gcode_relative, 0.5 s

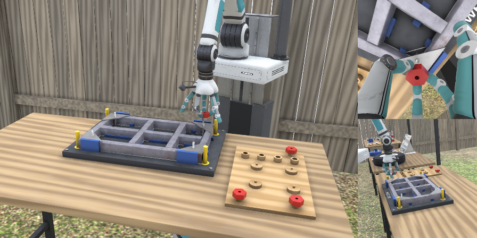R 378 54 101, -1 0 -100, -100 3 1, 33, tips 0 -24 146, 92 -29 144, 14 19 146, -15 21 146, -94 -31 144. Base. Camera 1562 786 597, -76 -55 -35, -59 80 2

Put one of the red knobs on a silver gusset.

G91 G1 X1.5 Y-1.8 Z-9.4 A0.0 B0.0 C0.0 S17.2
M100 (index) -2.3 0.6 0.7
